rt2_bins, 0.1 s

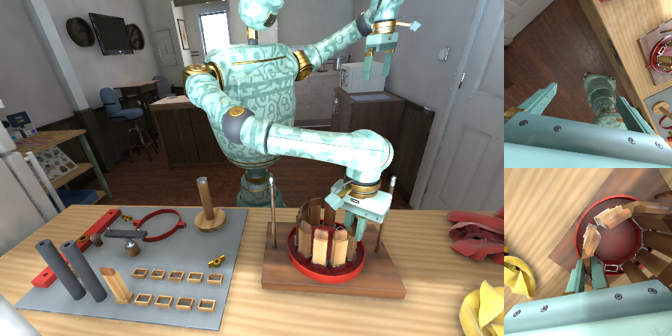R 620 -168 139, 1 1 -100, -99 -17 -1, 13. L 399 256 427, 0 0 -100, 0 -100 0, 110. Base. Camera 819 -569 543, -74 49 -47, 59 80 -9

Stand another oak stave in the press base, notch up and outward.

0 128 128 128 128 128 128 255 128 128 128 128 128 128 0 128 128 128
